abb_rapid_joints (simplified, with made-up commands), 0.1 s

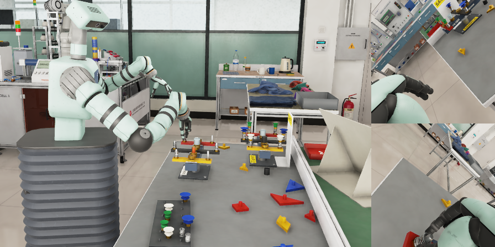R joints 47 25 -37 103 74 -91 31, 477 -10 926, 0 2 -100, 58 81 2, 8, tips 14 24 105, 14 52 106, 6 38 53. L joints 5 63 24 123 102 -105 45, 400 412 1038, 0 0 -100, -98 17 0, 81, tips 13 10 103, 18 -89 104, 3 -90 105. Torso joints 275. Base. Camera 252 -1683 1382, 13 96 -23, 99 -13 1
T_ROB_R: MoveAbsJ [46.5,25.1,-36.5,102.9,74.0,-91.4,31.0], v10, fine, tool0;
T_ROB_R: g_MoveTo 7.8;
T_ROB_R: Set_thumb [14.5,24.4,105.3];
T_ROB_R: Set_index [14.3,52.0,105.7];
T_ROB_R: Set_middle [5.7,37.7,52.9];
T_ROB_L: MoveAbsJ [4.7,63.3,24.4,122.6,101.5,-104.8,44.8], v10, fine, tool0;
T_ROB_L: g_MoveTo 80.6;
T_ROB_L: Set_thumb [12.7,10.3,103.3];
T_ROB_L: Set_index [17.8,-89.0,104.3];
T_ROB_L: Set_middle [3.4,-89.5,105.3];
Set_torso [274.7];
Set_base [0.0,0.0,0.0];

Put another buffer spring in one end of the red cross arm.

T_ROB_R: g_MoveTo 21.1;
T_ROB_R: Set_thumb [13.5,13.3,104.3];
T_ROB_R: Set_index [13.4,64.6,105.7];
T_ROB_R: Set_middle [5.7,37.2,57.9];
Set_base [-0.1,-0.1,0.0];
